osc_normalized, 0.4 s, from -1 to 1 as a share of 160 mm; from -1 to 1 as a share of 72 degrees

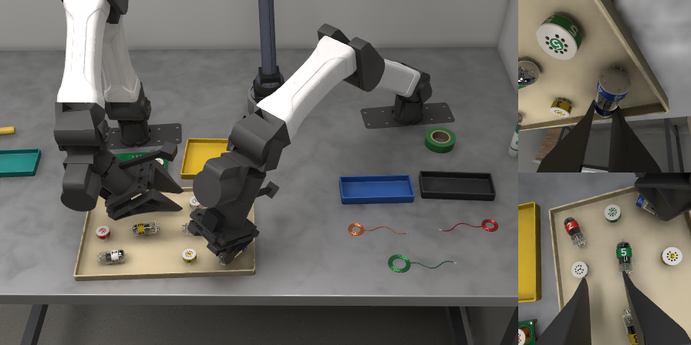R 326 -204 75, -1 57 -82, 100 -7 -7, 39. L 426 -124 24, 23 -42 -88, 77 63 -9, 21. Camera 1167 -111 955, -71 5 -70, 9 100 -2

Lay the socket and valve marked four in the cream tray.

[-0.001, 0.005, 0.000, -0.002, -0.006, -0.001, 0.89, 0.000, 0.001, 0.000, -0.002, -0.003, -0.001, -0.03]
